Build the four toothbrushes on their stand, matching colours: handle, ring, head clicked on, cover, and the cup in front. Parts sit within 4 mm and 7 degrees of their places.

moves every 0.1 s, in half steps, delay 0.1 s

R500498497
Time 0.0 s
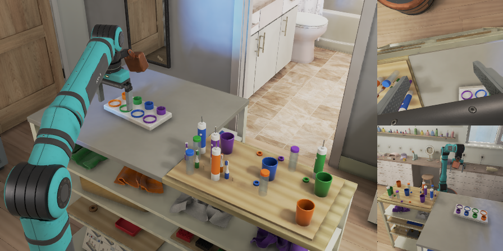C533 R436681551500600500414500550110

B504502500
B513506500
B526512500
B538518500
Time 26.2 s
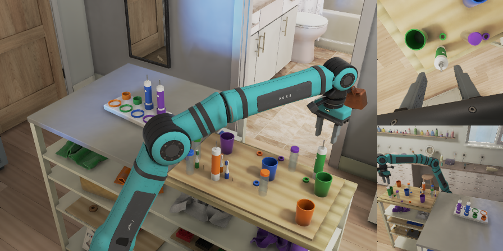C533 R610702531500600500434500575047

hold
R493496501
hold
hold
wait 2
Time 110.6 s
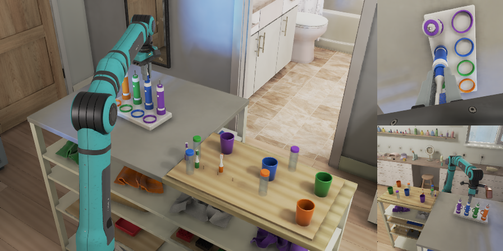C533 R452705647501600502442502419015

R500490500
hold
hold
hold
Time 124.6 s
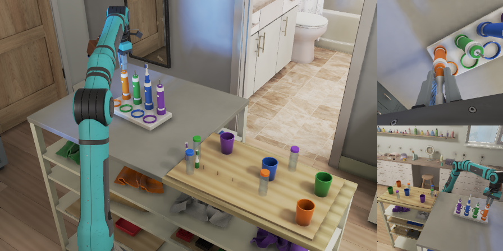C533 R424704669500600501560501420014

R500492497
R500490497
hold
hold
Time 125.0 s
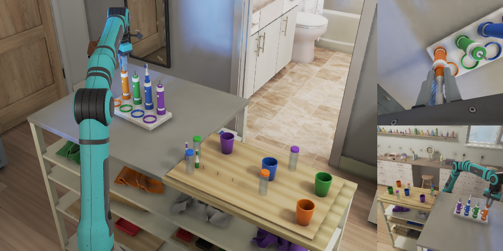C533 R424704670500600500560500420014

hold
hold
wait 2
R500500497
R500502497500500500516
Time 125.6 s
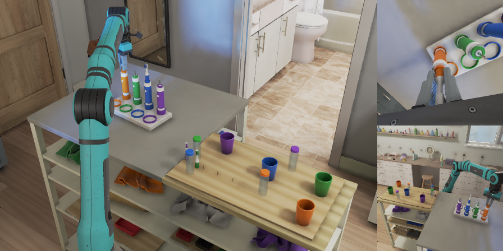C533 R424704669500600500560500420014

R500504497
hold
hold
R503494497
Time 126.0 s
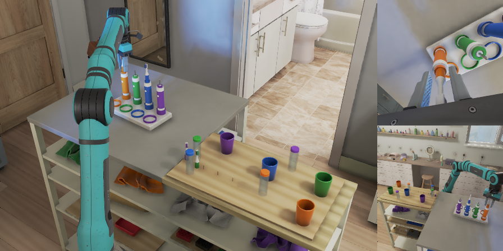C533 R424705669500600500560500420030

R503480497
R502460496
R500428497
R500398494
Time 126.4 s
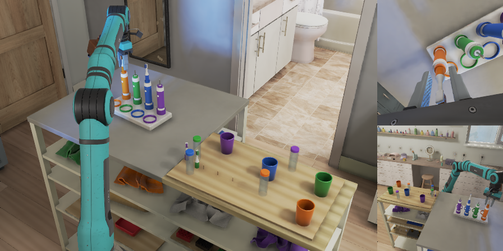C533 R424702669500600500560500420030

R501390483
R505400464500502500500
R512428429500506500500
R519456394500508500500
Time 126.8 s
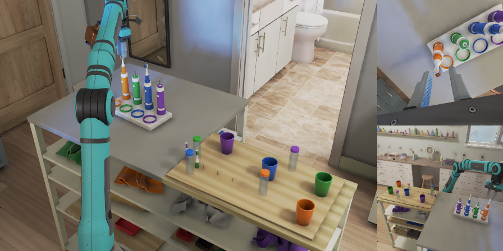C533 R424686667500600500560500420030

R526484369500510500500
R531504359500512500516
R535518358500512500500
R539526359500512500500
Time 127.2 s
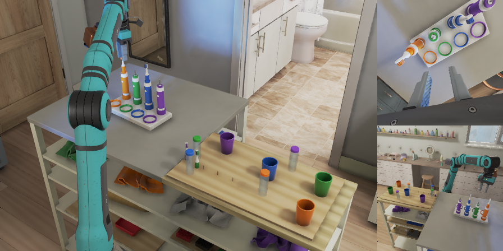C533 R428683647500600500555500416042

R542528360500510500500
R545528360500510500500
R549528362500512500500
R553528363500512500500
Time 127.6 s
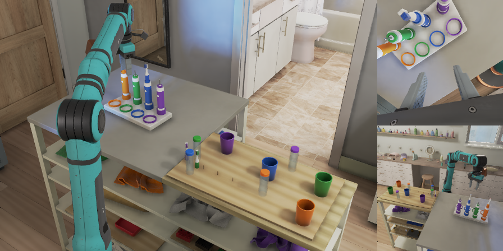C533 R435688625500600500550500413046

R557528365500512500500
R561530367500512500500
R567530370500512500500
R570530373499510498500
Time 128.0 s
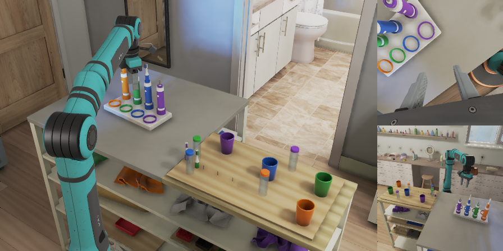C533 R444693604499600501544501410046

R574528375499510498500
R575530376499510498500
R579530378500512500500
R582530381500512500500
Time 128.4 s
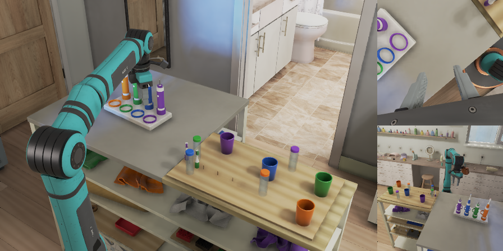C533 R456698584500600500539501408046

R586532385499512498500
R588532388499512498500
R592534390499512498500
R595534393499512498500
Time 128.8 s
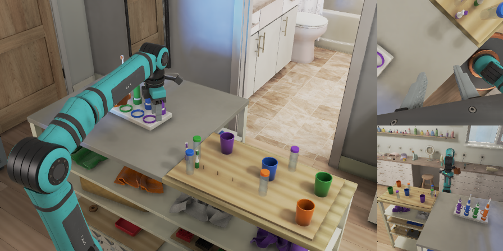C533 R470704566499600501533501406046

R598536396499512498500
R600540399499512498500
R600544405499510498500
R595546414499510498500
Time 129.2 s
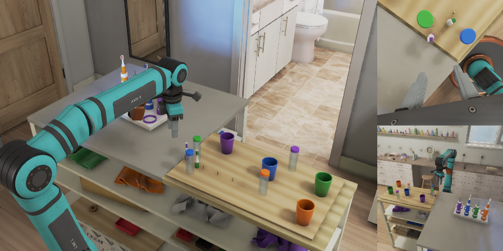C533 R485710550499600501527501404046

R577542433
R553536454499506498500
R530524474
hold
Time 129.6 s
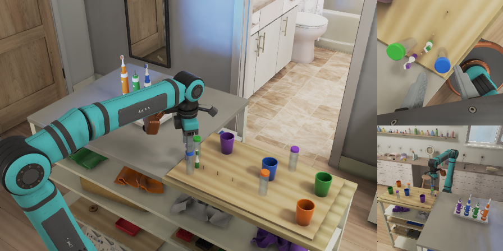C533 R497717539499600501523501403046

hold
hold
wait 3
R497498500
R496498501
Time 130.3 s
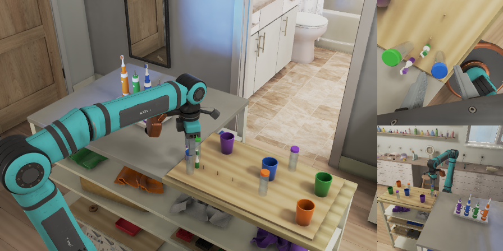C533 R498718539500600500522500403046

hold
hold
hold
hold
R499534498
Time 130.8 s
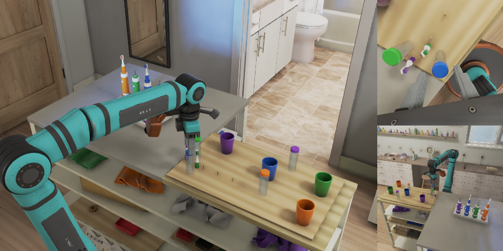C533 R498718539500600500522500403046

R499562498
R499566498
R499544498
R499520498
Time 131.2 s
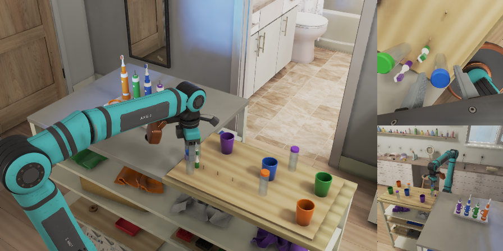C533 R498726539499600500522500403046

hold
R499502498
R499500498500500500480
hold
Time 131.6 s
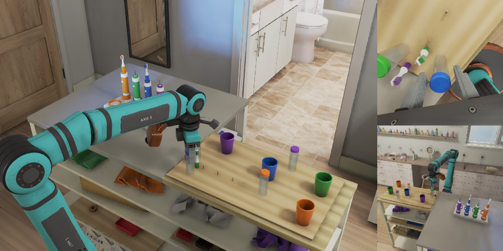C533 R498728539500600500522500403046

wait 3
R499498498500500500496
hold
hold
R494486502
R487470509
R467448529499502498500
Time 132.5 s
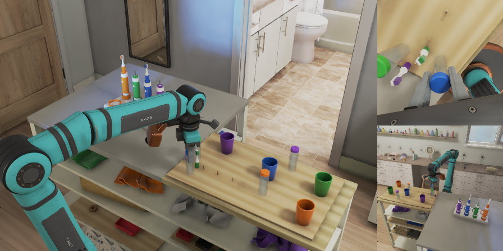C533 R498728539499600500522500403029

R446434550500504500500
R430426572500506500500
R422424587
R423426597501506502500
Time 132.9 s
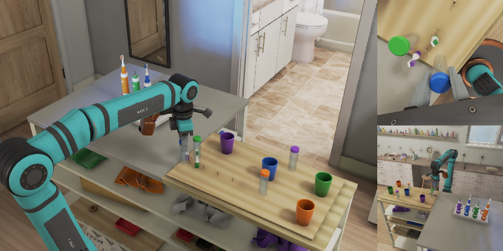C533 R491719546500600499520499402029

R426428604503506500500
R432428610501506502500
R436428615501506502500
R442430619501506502500
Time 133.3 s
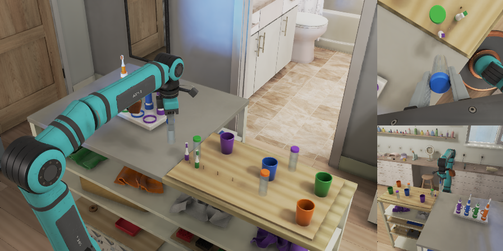C533 R479708562500600499517499401029

R448432620501506502500
R453432623503506500500
R458432625500508500500
R460434628
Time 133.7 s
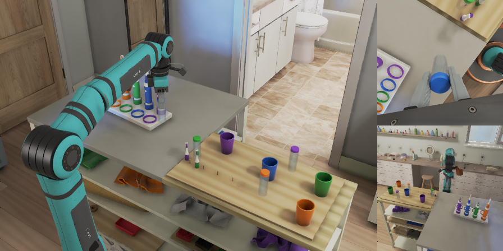C533 R471697581500600499514499401029

R463434628500506500500
R466436628503506500500
R467436627503508500500
R467436627
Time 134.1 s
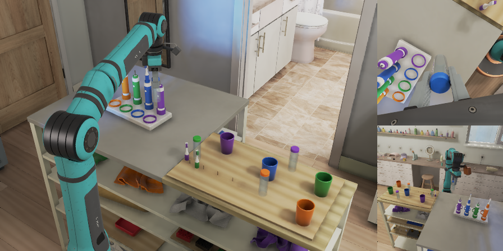C533 R465686602500600499510499401029

R467438630501506502500
R466440631500506500500
R464442629500508500500
R462446626500508500500
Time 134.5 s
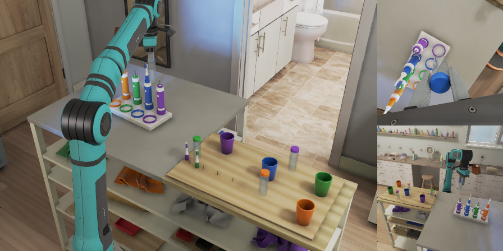C533 R460676622500600500506500400029

R461454619
R465472597501504502500
R474490571501504502500
R485498537
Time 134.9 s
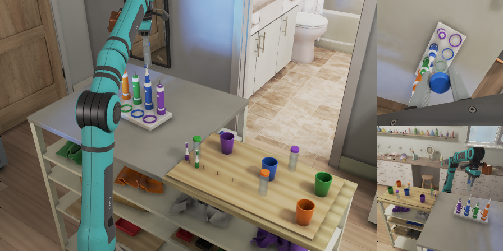C533 R454669642500600499503499400029

hold
hold
hold
hold
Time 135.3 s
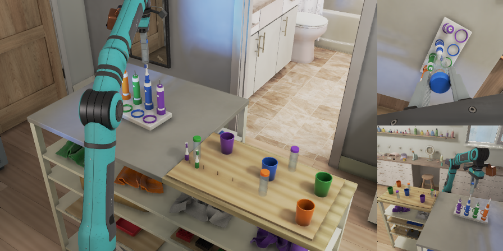C533 R452669647499600500501500400029

R502498499
R503498497
hold
R505498496
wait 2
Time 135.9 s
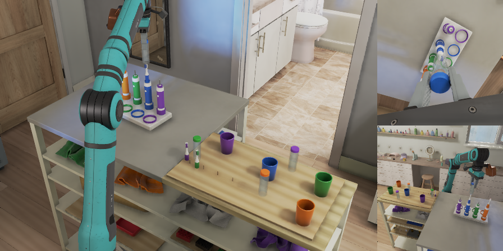C533 R452669647499600500501500400029

hold
R500502497
R500512497502500499500
R500540497
R500568497
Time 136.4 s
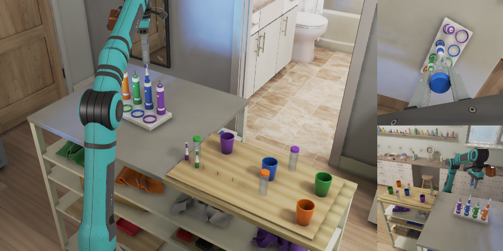C533 R452671647500600500501500400029

R500590497
R500596497
R500582497500500500500
R502560496
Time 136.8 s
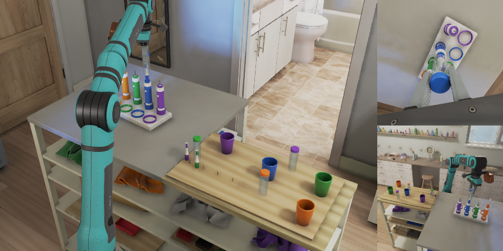C533 R452685647500600500501500400029

R502532496
hold
hold
hold
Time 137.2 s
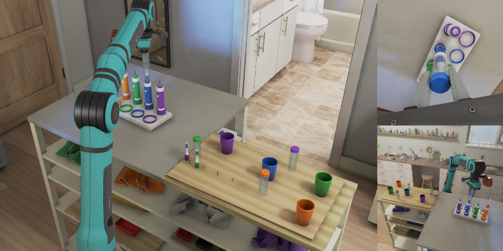C533 R452690647500600500501500400029

R502496499
R502492499
R500490497
R499492496
R499500496
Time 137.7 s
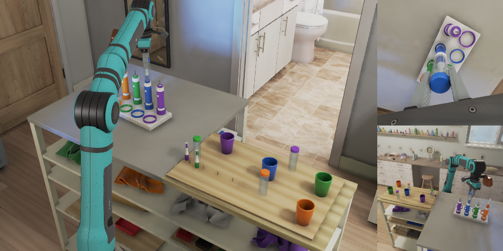C533 R452690647500600500501500400029

R500506497
hold
hold
hold
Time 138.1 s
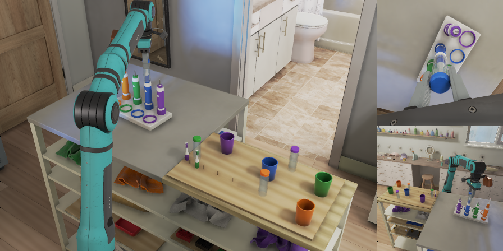C533 R452691647500600500501500400029

R500498497
hold
hold
R500502497
R500508497500500500514
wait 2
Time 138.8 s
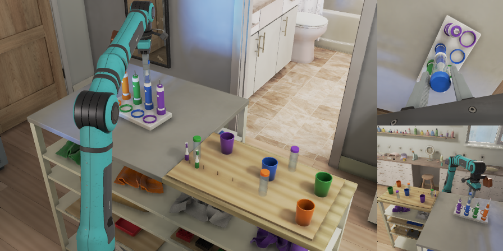C533 R452692647500600500501500400043

hold
R502494496
R502482496
R505464496
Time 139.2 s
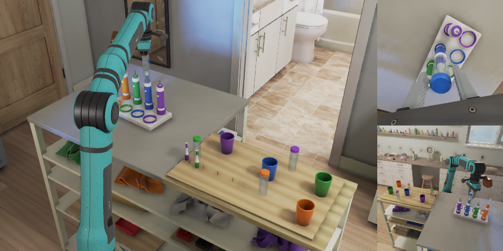C533 R452692647500600500501500400043

R515440492501504502500
R535428488500510503500
R565442475500520506500
R593470464501528507500
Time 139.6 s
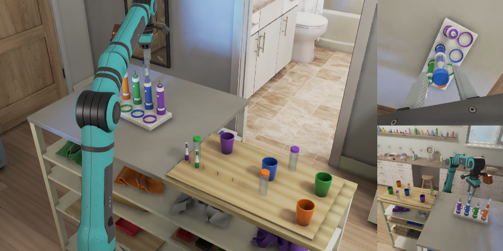C533 R456683646499600500497500400043

R614502451501534510500
R619522439502538511489
R615534428504540510500
R609538418504540510500
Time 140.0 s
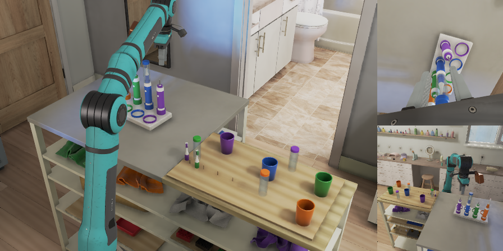C533 R472684639494600501480500402032

R600540405504540510500
R591540397504540510500
R577542388505540509500
R565542380505540509500
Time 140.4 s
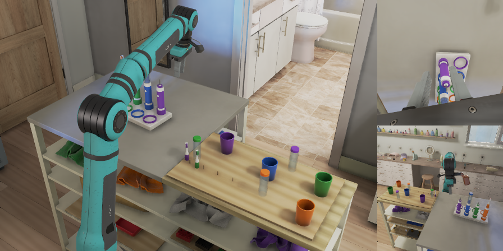C533 R488691625488599505459500409032

R552542375507540508500
R543542370507540508500
R533542368507540508500
R526540366507540508500
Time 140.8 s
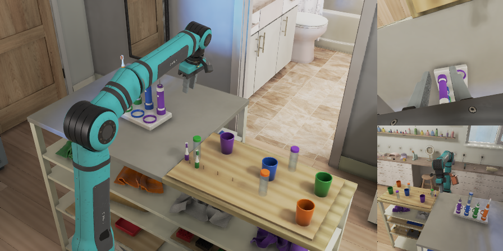C533 R497698605485598512439500420032

R519540364507540508500
R516540364507538508500
R512542365508540506500
R511542363507540505500
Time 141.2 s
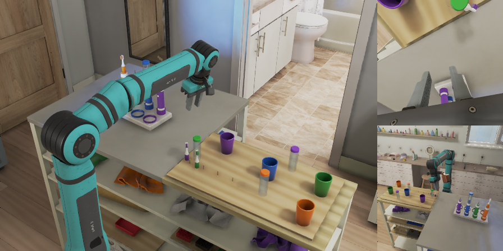C533 R501705583484597519424500436032

R509544365507540505500
R510548366508538503500
R511554373508536503500
R511558384508534503500
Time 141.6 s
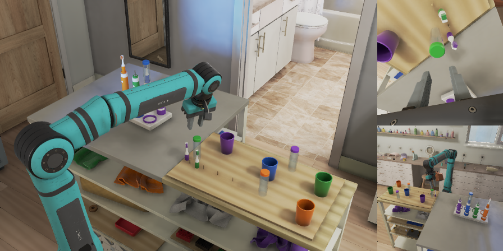C533 R502712562486595527411500454032

R509556413505526503500
R505550442503516500500
R503532470500508500500
hold
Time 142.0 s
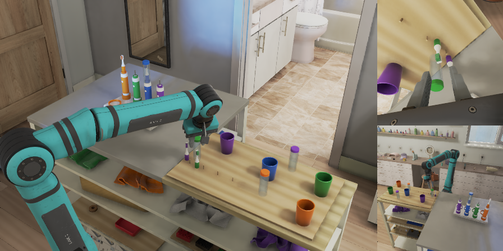C533 R504721548488594532406500467032

R500504494
hold
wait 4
R496498498
hold
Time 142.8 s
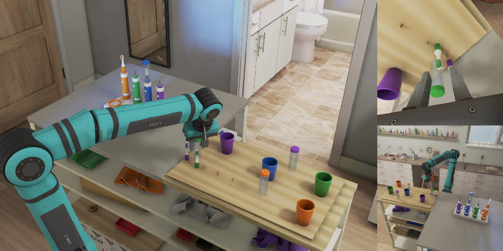C533 R504723548489594532405500467032

hold
hold
hold
R497530500
R497564500
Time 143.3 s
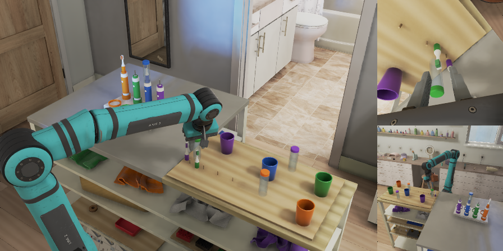C533 R504723547489594532405500467032

R498598501
R499606498
R499584498
R499552498
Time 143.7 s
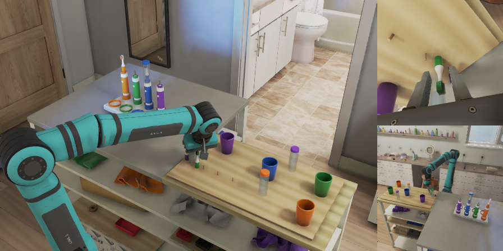C533 R504737548488594532405499467032

R499524498
hold
hold
R499498498502500499475
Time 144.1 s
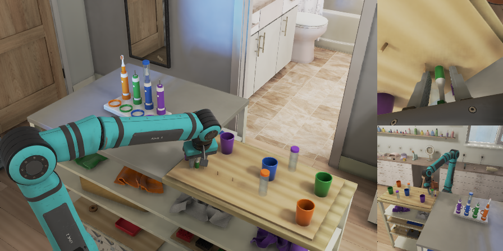C533 R504742548489594532405500467032

R499498498
hold
R499498498500500500500
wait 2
R499482498
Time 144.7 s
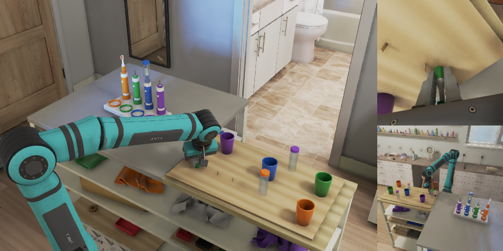C533 R504742548489594532405500467014

R496460498
R490422504500502500500
R481392511500506500500
R460378527500512500500
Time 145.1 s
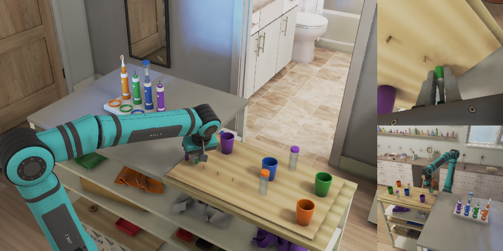C533 R503735548489594532405500468014

R438380544500520500500
R415398564500526500500
R403420577500532500500
R395440589503536500500
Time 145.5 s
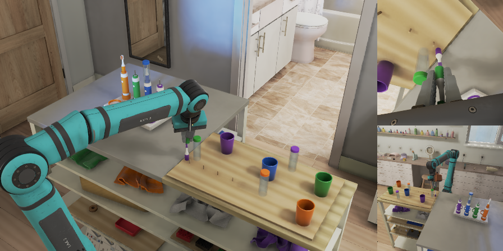C533 R494718556493594532402500479014

R393454596503538500500
R394462603503538500500
R396466609503538500500
R400468614503538500500
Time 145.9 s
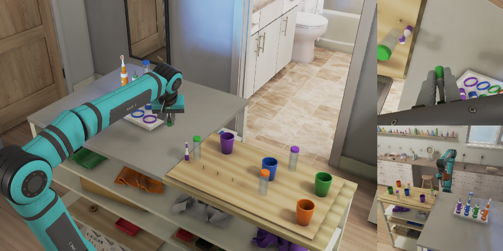C533 R477710571500594533400501500014

R404468618503538500500
R410468621501538502500
R415468625501538502500
R422470629501538502500
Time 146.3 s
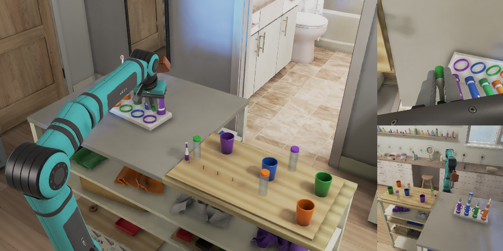C533 R462705590508594533402501521014

R426470631503538500500
R433470633503538500500
R437470635503538500500
R444472639501538502500
